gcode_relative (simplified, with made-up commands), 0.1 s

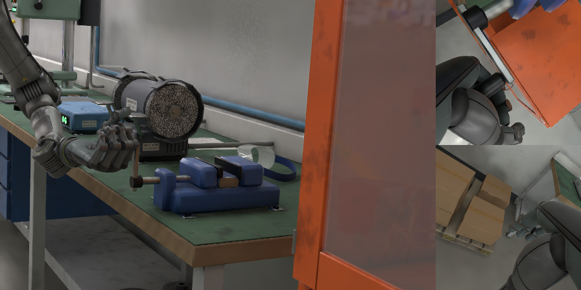R 688 -495 945, 0 0 -100, 100 0 0, 114, tips 18 -13 147, 25 124 148, 5 125 149, -15 125 145, -33 123 122. L 364 612 997, 51 31 80, -72 -36 59, 0, tips 21 -33 147, 23 -37 108, 6 -39 106, -10 -36 101, -23 -39 94. Camera 1780 271 1212, -92 35 -17, 34 94 6

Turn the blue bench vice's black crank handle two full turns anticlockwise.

T1 G91 G1 X0.0 Y-0.4 Z-0.2
T2 G91 G1 X-14.2 Y-2.1 Z-14.8 A0.0 B0.0 C0.0 S0.2
T2 M100 (index) -0.1 1.0 -0.4
